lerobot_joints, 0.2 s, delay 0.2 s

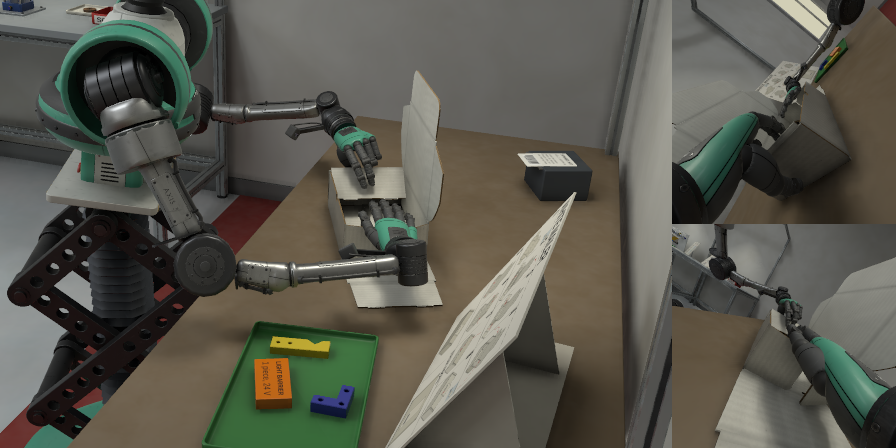R joints 28 22 -14 76 98 -89 -78, 462 -97 10, -13 58 -81, 4 82 58, 28, tips 50 105 74, 27 143 97, 5 153 102, -18 145 98, -39 121 87. L joints 6 38 -7 109 100 -58 -82, 454 132 56, 37 -49 -79, -9 83 -55, 68, tips 15 -5 125, 24 -88 126, 6 -88 125, -10 -40 66, -21 -39 60. Torso joints 240. Base. Camera 294 -1463 748, 6 90 -44, 100 -5 4
{"right_j1.pos": 28.4, "right_j2.pos": 21.9, "right_j3.pos": -13.7, "right_j4.pos": 76.4, "right_j5.pos": 97.8, "right_j6.pos": -88.6, "right_j7.pos": -78.0, "right_grip.pos": 29, "right_thumb_x.pos": 49.8, "right_thumb_y.pos": 105.3, "right_thumb_z.pos": 74.1, "right_index_x.pos": 26.8, "right_index_y.pos": 143.4, "right_index_z.pos": 96.6, "right_middle_x.pos": 4.8, "right_middle_y.pos": 153.4, "right_middle_z.pos": 101.9, "right_ring_x.pos": -17.5, "right_ring_y.pos": 144.6, "right_ring_z.pos": 97.6, "right_little_x.pos": -38.9, "right_little_y.pos": 120.9, "right_little_z.pos": 86.6, "left_j1.pos": 6.3, "left_j2.pos": 37.5, "left_j3.pos": -7.0, "left_j4.pos": 108.9, "left_j5.pos": 99.7, "left_j6.pos": -58.1, "left_j7.pos": -81.8, "left_grip.pos": 71, "left_thumb_x.pos": 15.0, "left_thumb_y.pos": -4.9, "left_thumb_z.pos": 124.9, "left_index_x.pos": 23.8, "left_index_y.pos": -88.3, "left_index_z.pos": 125.9, "left_middle_x.pos": 6.5, "left_middle_y.pos": -88.1, "left_middle_z.pos": 125.0, "left_ring_x.pos": -10.1, "left_ring_y.pos": -40.3, "left_ring_z.pos": 66.0, "left_little_x.pos": -21.0, "left_little_y.pos": -38.7, "left_little_z.pos": 59.9, "t1.pos": 240.1, "forward.pos": 0.0, "left.pos": 0.0, "turn_left.pos": 0.0}

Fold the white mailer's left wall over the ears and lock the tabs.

{"right_j1.pos": 28.5, "right_j2.pos": 21.4, "right_j3.pos": -14.1, "right_j4.pos": 74.5, "right_j5.pos": 97.5, "right_j6.pos": -88.7, "right_j7.pos": -79.2, "right_grip.pos": 31, "right_thumb_x.pos": 50.9, "right_thumb_y.pos": 103.3, "right_thumb_z.pos": 76.8, "right_index_x.pos": 26.8, "right_index_y.pos": 143.5, "right_index_z.pos": 96.5, "right_middle_x.pos": 4.7, "right_middle_y.pos": 153.0, "right_middle_z.pos": 102.3, "right_ring_x.pos": -17.4, "right_ring_y.pos": 144.3, "right_ring_z.pos": 97.9, "right_little_x.pos": -40.1, "right_little_y.pos": 120.8, "right_little_z.pos": 87.7, "left_j1.pos": 6.6, "left_j2.pos": 37.2, "left_j3.pos": -7.5, "left_j4.pos": 108.1, "left_j5.pos": 99.6, "left_j6.pos": -58.3, "left_j7.pos": -82.0, "left_grip.pos": 71, "left_thumb_x.pos": 15.1, "left_thumb_y.pos": -5.0, "left_thumb_z.pos": 124.9, "left_index_x.pos": 23.8, "left_index_y.pos": -88.3, "left_index_z.pos": 125.9, "left_middle_x.pos": 6.3, "left_middle_y.pos": -88.9, "left_middle_z.pos": 124.8, "left_ring_x.pos": -10.0, "left_ring_y.pos": -39.8, "left_ring_z.pos": 67.2, "left_little_x.pos": -21.4, "left_little_y.pos": -38.7, "left_little_z.pos": 59.1, "t1.pos": 239.2, "forward.pos": -0.1, "left.pos": -0.1, "turn_left.pos": 0.0}
